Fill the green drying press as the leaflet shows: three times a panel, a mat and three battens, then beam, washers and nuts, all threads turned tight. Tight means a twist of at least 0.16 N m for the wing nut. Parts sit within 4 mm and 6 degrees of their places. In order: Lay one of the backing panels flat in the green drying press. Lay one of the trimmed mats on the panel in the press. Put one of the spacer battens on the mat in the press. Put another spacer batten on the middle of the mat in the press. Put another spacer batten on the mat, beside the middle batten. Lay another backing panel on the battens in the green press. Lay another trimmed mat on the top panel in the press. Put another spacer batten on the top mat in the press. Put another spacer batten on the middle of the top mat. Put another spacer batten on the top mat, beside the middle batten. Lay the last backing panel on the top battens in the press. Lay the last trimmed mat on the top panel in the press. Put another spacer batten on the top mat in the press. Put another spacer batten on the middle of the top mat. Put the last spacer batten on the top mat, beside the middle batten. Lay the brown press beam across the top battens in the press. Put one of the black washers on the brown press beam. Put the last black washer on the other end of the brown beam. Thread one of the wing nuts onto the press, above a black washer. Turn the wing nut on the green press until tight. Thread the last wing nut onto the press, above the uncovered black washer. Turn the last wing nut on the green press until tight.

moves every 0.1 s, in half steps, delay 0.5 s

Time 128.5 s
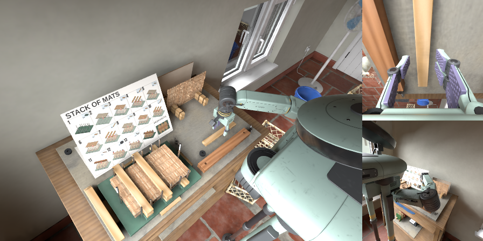C549 R573707423515598512435500576050e653649399

R503522503500498500460
R502514499500498500460
R500504500500500500460
R500500500500500500460
R500500500500500500460
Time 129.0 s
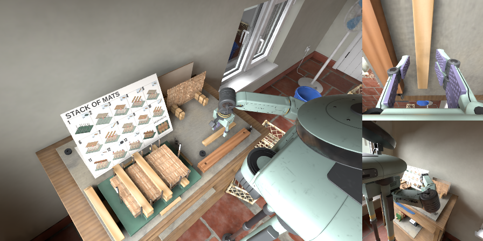C549 R574711423515598512435500576050e653652400

R500500500
hold
hold
hold
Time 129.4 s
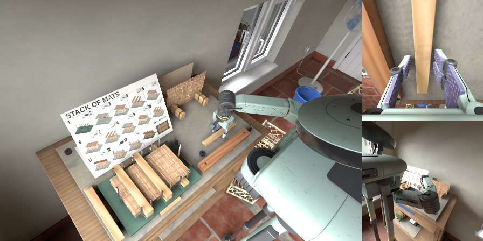C549 R574713423515598512435500576032e654652400

hold
R500496500
R497474497
R490452493500498500500
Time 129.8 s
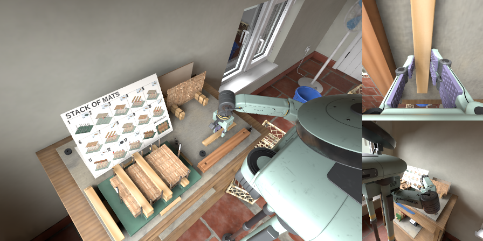C549 R574713423515598512435500576029e654652400

R471440479500486500500
R453438465498472501500
R437440451496458501500
R428442443496448501500
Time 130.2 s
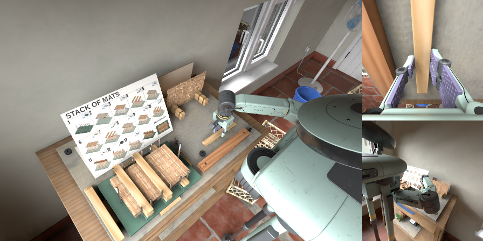C549 R573711423515598512435500576029e653651399

R424438436497442503500
R426436435497442503500
R428434437497442505500
R428434437499442504500
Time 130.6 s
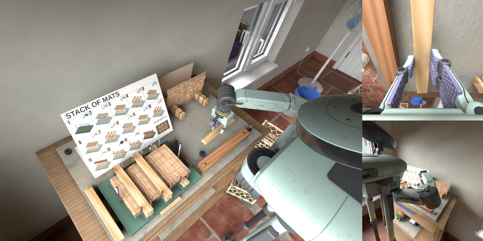C549 R566699418512598514425500566029e647645403

R427434437501444504500
R424436436501444502500e411462525
R424444434500444500500e405460518
R422452435502444499500
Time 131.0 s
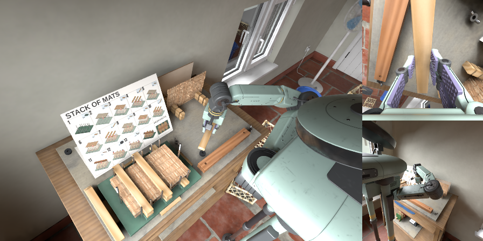C549 R550685404504599516404500529029e633640412

R418464429504442501500
R420480429504444499500
R433508438502454499500e395508517
R448534448500464500500e408530521
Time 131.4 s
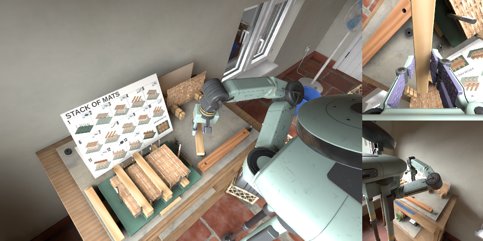C549 R533670389495599516402498482029e614632417

R463558465500474500500
R477570477501484502500
R490560488501492502500
R497542497
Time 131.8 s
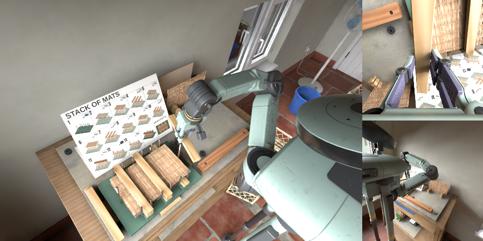C549 R518665375490598516415500448029e590628419

R500520500
hold
hold
hold
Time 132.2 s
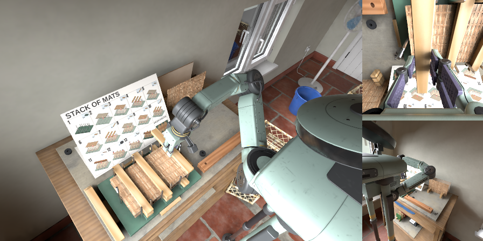C549 R511677368488598515425501434029e581634422

R501512502
R501522502
R500528500
R500530500
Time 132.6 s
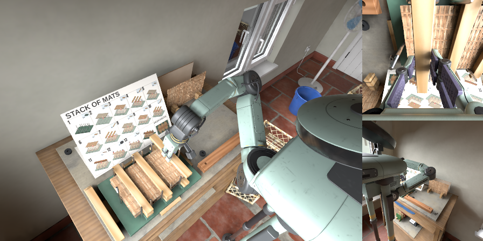C549 R510681368487598515425500433029e581635423

R500538500
R500542500
R500536500
R500524500
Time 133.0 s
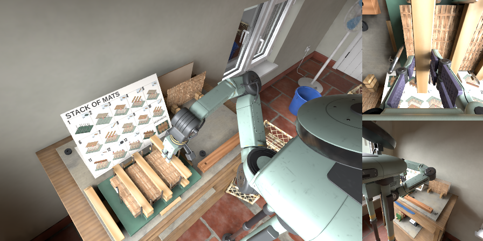C549 R510685368487598515425500434029e580636423

R500510500
hold
hold
R500502500500500500513
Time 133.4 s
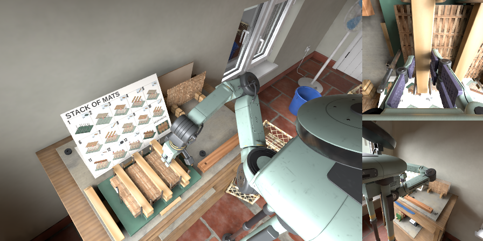C549 R510694368488598515425501434029e580639425

hold
hold
hold
hold
hold
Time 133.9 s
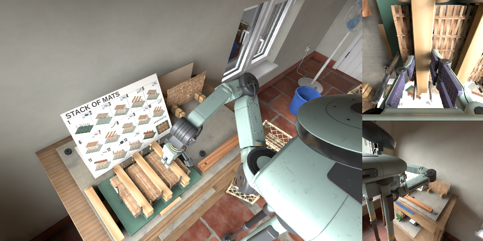C549 R510695368487598514425500434029e580640425

R500494500
R500474500
R500452500
R498436501
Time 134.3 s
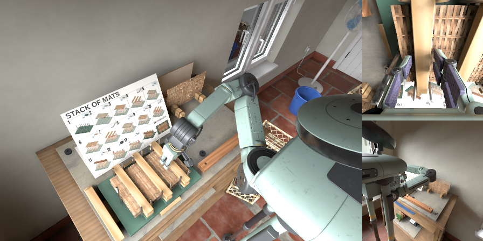C549 R510695368487598514425500434042e580640425

R496434501498500499479
R484450509488502495500
R472474520476504490500
R462492535462510484500
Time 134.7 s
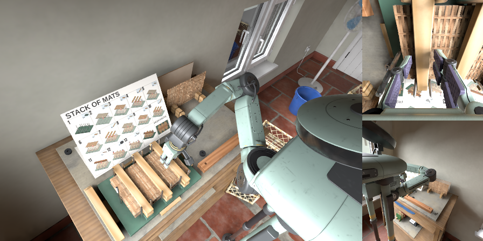C549 R510690368487598514425500434042e580638424

R458500549455516479500
R463500560452520478500
R468494565453522480500
R475492565456522483500
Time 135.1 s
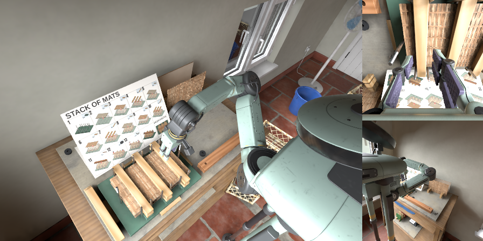C549 R507679370491599506424497435031e579638424

R480492555463520487500e502520506
R487494541475516490500e508496500
R491494527484510496500e506490498
R496498514493506498500
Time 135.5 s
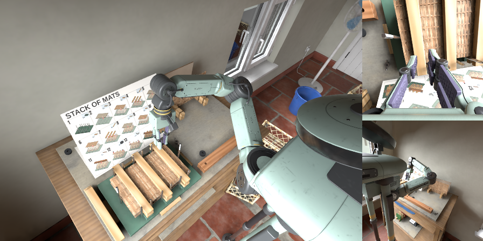C549 R498678384506594466414488451021e576650428

hold
hold
hold
B501498498
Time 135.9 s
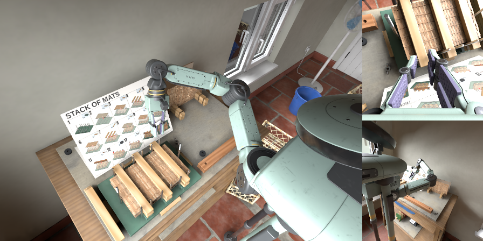C549 R496677392507586449408486463021e577652429

B503493492
B505486482
B508479473
B510473466
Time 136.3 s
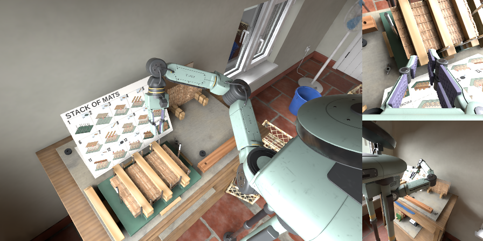C549 R496677392507586449408486463021e577652429

B512468459
B513463453
B514461450
B514460449
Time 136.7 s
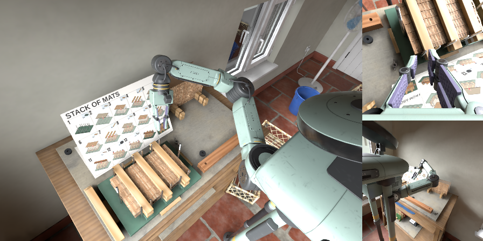C549 R505677406504586449406486469021e586652436

B514460449
B513461450
B512465455
B511468459
